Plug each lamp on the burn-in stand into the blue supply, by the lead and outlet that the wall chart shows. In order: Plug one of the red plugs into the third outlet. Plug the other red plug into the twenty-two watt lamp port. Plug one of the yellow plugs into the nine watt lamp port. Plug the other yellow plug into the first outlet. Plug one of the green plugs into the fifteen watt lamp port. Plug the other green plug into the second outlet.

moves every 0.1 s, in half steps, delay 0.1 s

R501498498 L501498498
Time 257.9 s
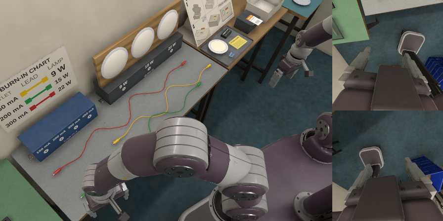C556 R636715434500600499586500552094e636602392 L466713301500600500586500552094e510602298

B503500502
B511501506
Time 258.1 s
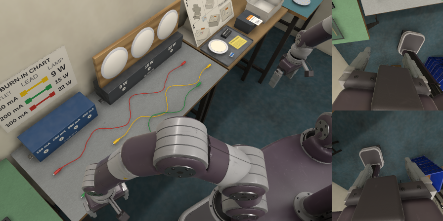C556 R636715434500600499586500552094e636602392 L466713301500600500586500552094e510602298

B522503513
B533504520
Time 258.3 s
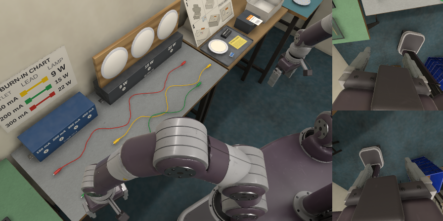C556 R634715435500600500585500553094e635602394 L465713301499600500585500553094e509602299

B543505526
B552506530
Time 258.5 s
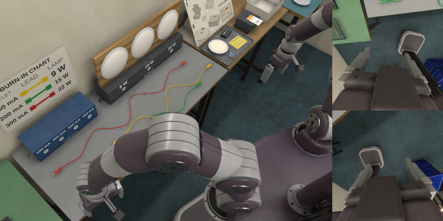C556 R625715442500600499583500555094e628602399 L461713303499600500583500555094e506602301

B559508534
B563509537
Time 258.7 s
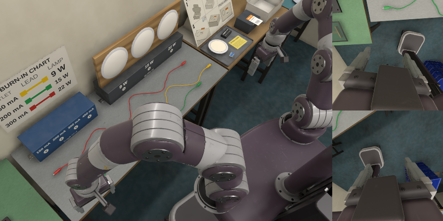C556 R611715453500600499581500559094e618602409 L454713306500600500581500559094e500602306

B566509539
B566509539
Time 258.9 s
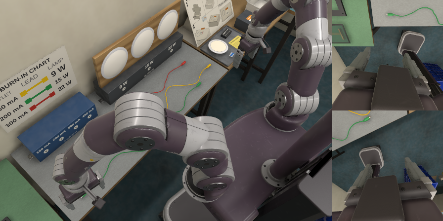C556 R595715463500600499577500564094e604602419 L446713308500600500577500563094e492602310

B564509538
B561508536
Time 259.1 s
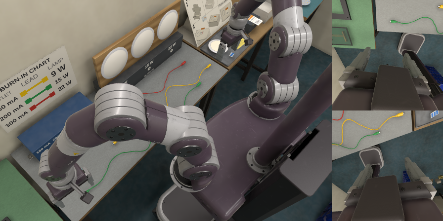C556 R577715473500600499574500568094e589602430 L437713310500600500574500568094e483602315

B555507532
R505498496 L505498496 B547506528
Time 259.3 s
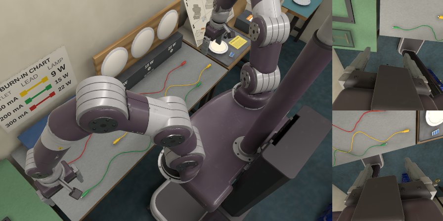C556 R560715482501600499570500571094e575602439 L429714311500600500570500571094e475602318

B538505522
B528503516
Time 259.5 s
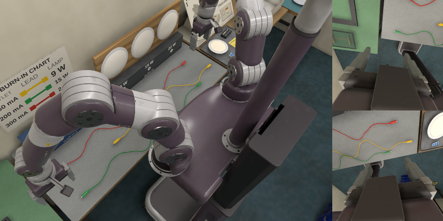C556 R548715487501600499567500574094e563602446 L423714312500600500567500574094e468602321

B517502510
hold
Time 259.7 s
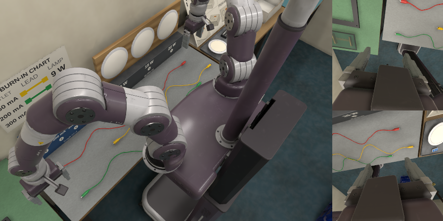C556 R541715490501600499566500575094e556602450 L420714312500600500566500575094e464602323

hold
hold
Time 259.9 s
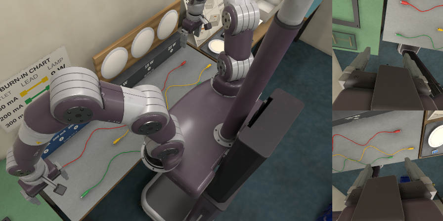C556 R540715490501600499565500576094e554602451 L419714312500600500566500576094e463602323

hold
hold
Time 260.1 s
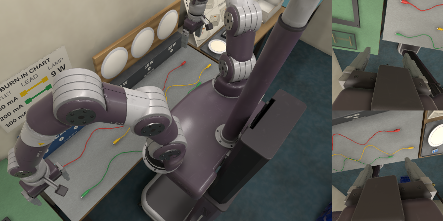C556 R541715490500600499565500576094e554602451 L420713312500600500566500576094e463602323

hold
hold
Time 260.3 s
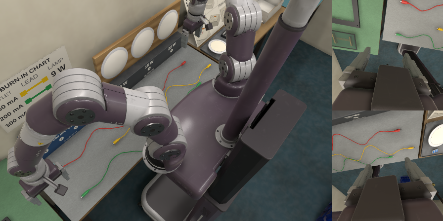C556 R540715490501600499565500576094e553602451 L420713312500600500566500575094e463602323

hold
hold
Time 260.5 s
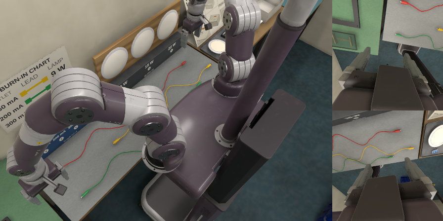C556 R540715490501600499565500576094e553602451 L420714312500600500566500575094e463602323

R501498508502516501460 L494498515500484503460
R499498519504536501460 L483500537499466504460
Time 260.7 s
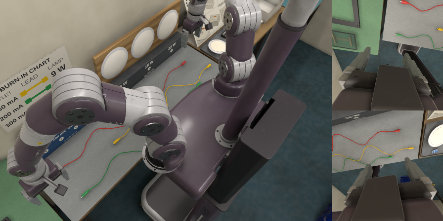C556 R541715490500600499566500575094e553602451 L420713312500600500565500576094e463602323

R500500527507552500460 L476500549498450506460
R499500529507558500466 L474500553500442507469
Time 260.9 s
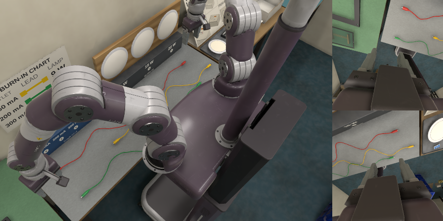C556 R540715493500600501577499564054e553603451 L417714317498600499553502585054e462602325

R499498529507562500500 L475500551501438508500
R500496527509564502500 L476500549500436510500
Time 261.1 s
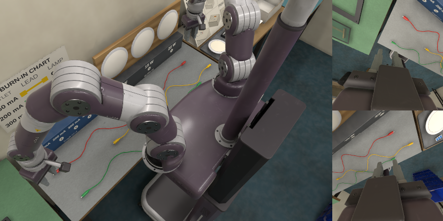C556 R540715496501600504589497546030e553603452 L414714322496600498533503594030e461602328

R501496526510564500500 L477498548500436510500
R501498526510564500500 L478498546500436510500
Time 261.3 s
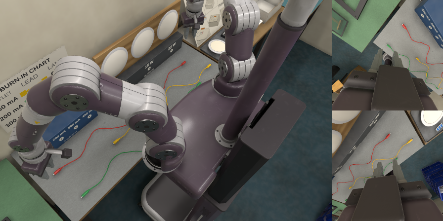C556 R540715498502600506596497529030e553604453 L412714326494600497516504599030e461603331

R499498524507564500500 L477500545501436508500
R501498523509564502500 L477500545501436508500
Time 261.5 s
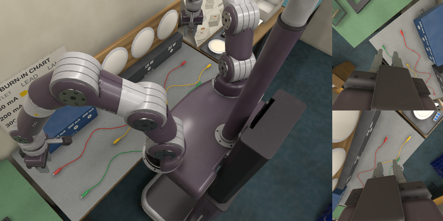C556 R540715501504600508600495506030e552604454 L410714331491599495493505600030e460603334

R501498526509564502500 L476498547501436508500
R501498526509562502500 L477498548500438510500
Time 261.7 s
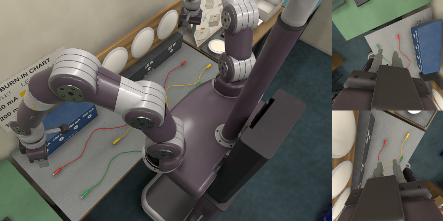C556 R540715504507599510597496477030e551605454 L407714338490599492465504593030e459604337

R501498526507560500500 L476500549498440509500
R501496523507556500500 L478500551500446507500
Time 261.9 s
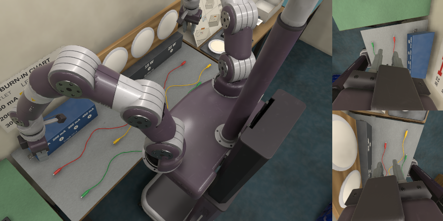C556 R540715507509599511590497456030e551607456 L404714343488599489445503583030e458605341

R499496522507540500500 L479498542501460506500
R500498517504526501500 L486498529502476504500
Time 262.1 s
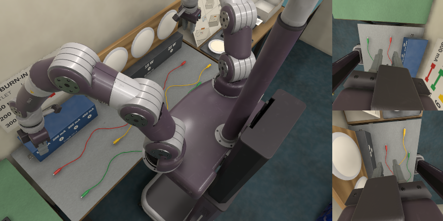C556 R539715510511599512580498440030e550608457 L402714348489598487431502572030e456607345

R501498508503512500500 L494498515
hold
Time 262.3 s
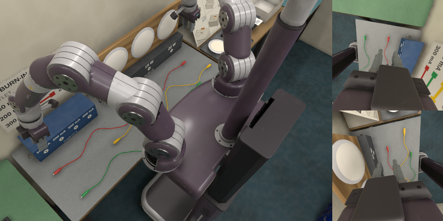C556 R539715512512599512575499434030e549609458 L400714351489598486426501567030e455608347

R502498497500500500500 L501498498502500501500
hold
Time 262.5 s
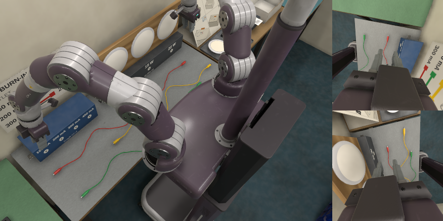C556 R539715512513598512575499434030e549609458 L400714351489598486426501567030e455609347

hold
hold
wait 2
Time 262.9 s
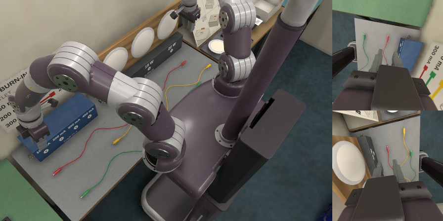C556 R539715512513598512575499434030e549609458 L400714351488598487426500567030e455609347

R504496498 L504498498
hold
hold
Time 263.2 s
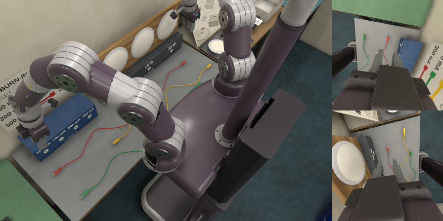C556 R539715512513598512575499434030e549609458 L400714351488598487426500567030e455608347

hold
R501500498
R501504498 L501504498
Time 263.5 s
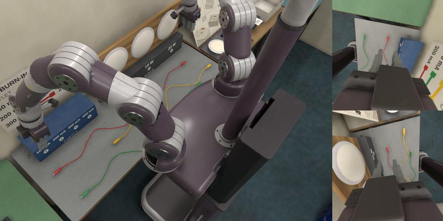C556 R540714512512598512575499434030e549609458 L400714351488598487426500567030e455608347

R501514498e499516502 L501512498e499516502
R501526498e500528500 L501524498e500528500
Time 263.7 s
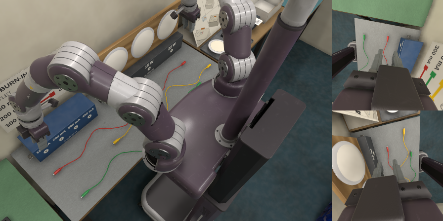C556 R540715512513598512575499434030e549609458 L400715351488598487426500567030e455609347

R501536498e500538500 L501536498e499540502
R501542498e498542503 L501544498e496544502
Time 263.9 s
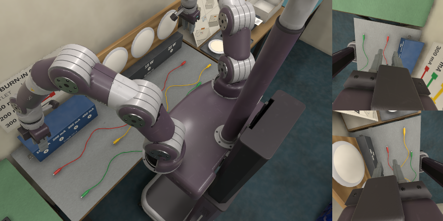C556 R539718511513599512575498434030e549612458 L400717351488598487426500567030e455611347

R501548498e498546503 L501548498e495546504
R501544498e499544502 L503544500e498544503
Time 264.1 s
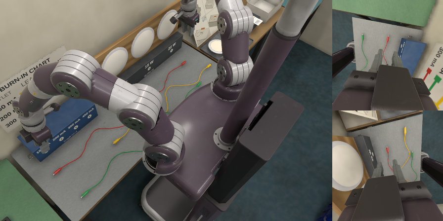C556 R539722511513599512575498434030e549616458 L400722351488598487426500567030e455616347

R501540498e500542500 L503540500e499542502
R501538498e500540500 L501540498e499542502
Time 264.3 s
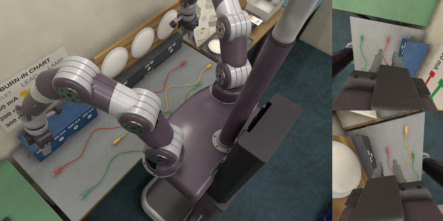C556 R539728511513598512575498434030e549621459 L400727351488598487426500567030e455620347

R501536498e500540500 L502538497e499542502
R501540498e499542502 L502540497e499542502
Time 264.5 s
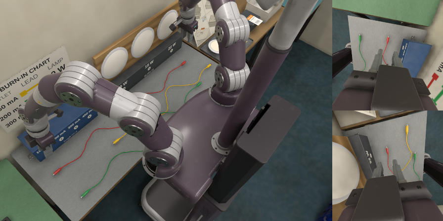C556 R539732511512598512575499434030e549625458 L400731351488598487426500567030e455625347

R501538498e499542502 L501538498e499542502
R503538500e500540500 L501538498e499542502
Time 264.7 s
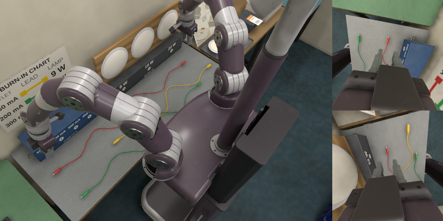C556 R539736511512598512575499434030e549629458 L400735351488598487426500567030e455629347

R501536498e500540500 L503536500e502540501
R501540498e499542502 L503540500e499542502
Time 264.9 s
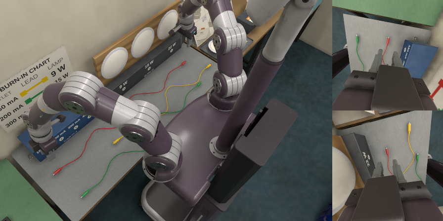C556 R539740511513598512575498434030e549634458 L400740351488598487426500567030e455633347

R501538498e499542502 L501538498e499542502
R501540498e499542502 L501540498e499542502
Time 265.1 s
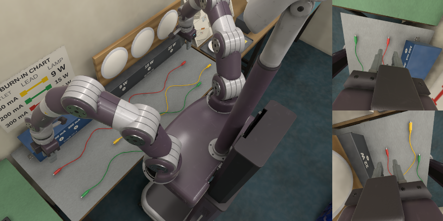C556 R539744511512598512575499434030e549638458 L400744351488598487426500567030e455637347

R501536498e500540500 L501536498e500540500
R501536498e500540500 L501536498e499540502
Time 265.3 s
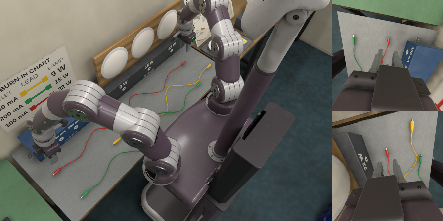C556 R539749511513598512575499434030e549642459 L400748351488598487426500567030e455642347

R503536500e500540500 L501536498e499540502
R503538500e499540502 L503538500e499540502
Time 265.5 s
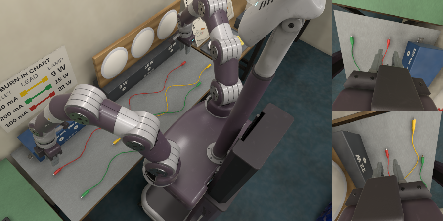C556 R539752511513598512575499434030e549646458 L400752351488598487426500567030e455646347

R501538498e499540502 L503538500e499540502
R501536498e500538500 L501536498e499538502
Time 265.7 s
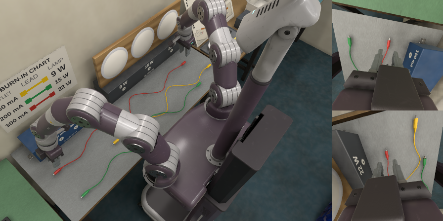C556 R540757511513598512575499434030e549650459 L400756351488598487426500567030e455650347

R501534498e500538500 L501536498e499538502
R501530498e500536497 L501530498e502536501
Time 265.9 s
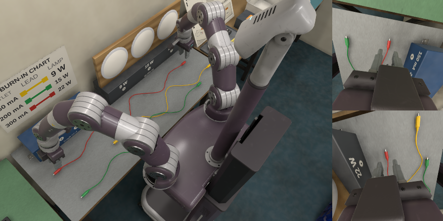C556 R540760511513599512575498434030e549654458 L400759351488598487426500567030e455654347

R501522498e501530496 L501520498e506530499
L501508498
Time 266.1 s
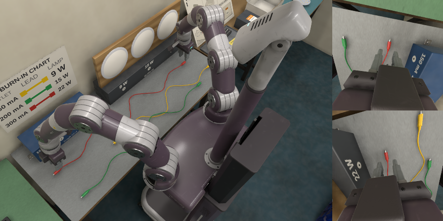C556 R540764511513598512575499434030e549658458 L400764351488598487426500567030e455657347

hold
hold
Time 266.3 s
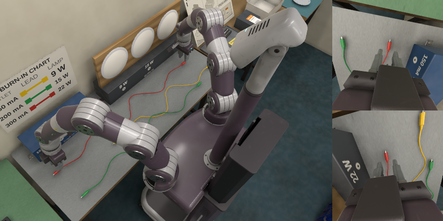C556 R539765511512598512575499434030e549660458 L400765351488598487426500567030e456659347

hold
hold
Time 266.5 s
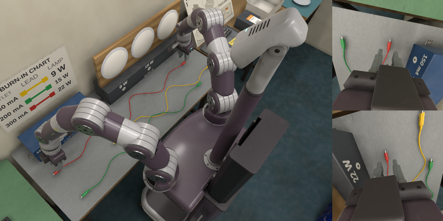C556 R540765511512598512575499434030e549659458 L400765351488598487426500567030e455659347

R502512501 L498512499
R502526504 L497526498
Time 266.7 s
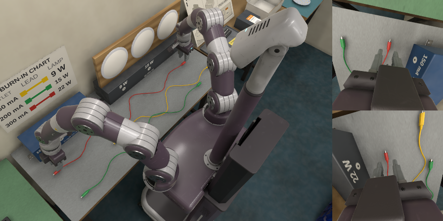C556 R539765511512598512575499434030e549660458 L400765351488598487426500567030e455659347

R502540507500498500500 L492538497500498500500
R501544508 L492544497
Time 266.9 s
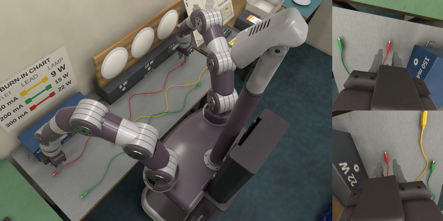C556 R540769512513599512575498434030e549661459 L400768351488598487426500567030e454661347

R504544505502498501500 L494542495
R505536504 L496536495
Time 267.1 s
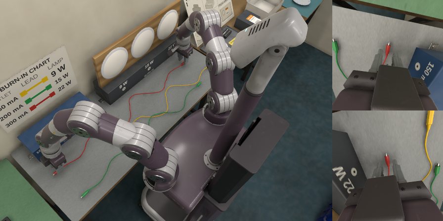C556 R540774513513599512575498434030e548664462 L399773351489598487425500566030e451664347

R503526502 L496526495
R503518500 L499518494
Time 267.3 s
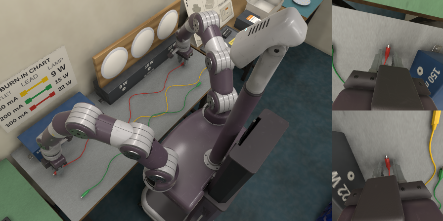C556 R540777513512599512576499435030e548667463 L398776350489598487425500566030e449667348

R503508500 L500510497
R503502500 L501502498
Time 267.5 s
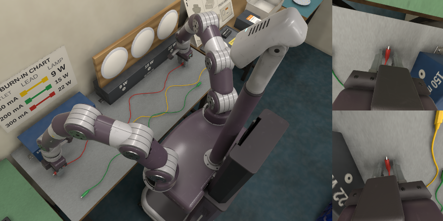C556 R540779513512598512576499435030e548668464 L398778350489598487425500566030e448668348

hold
R501502498500500500470 L501500498499498502470
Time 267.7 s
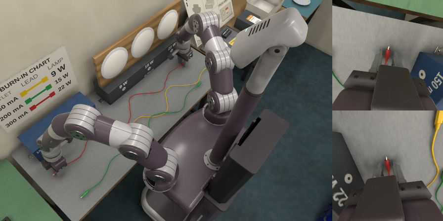C556 R540779514512598513576499435030e548668464 L398779350489598487425500566030e448668348

hold
L503500500500500500500
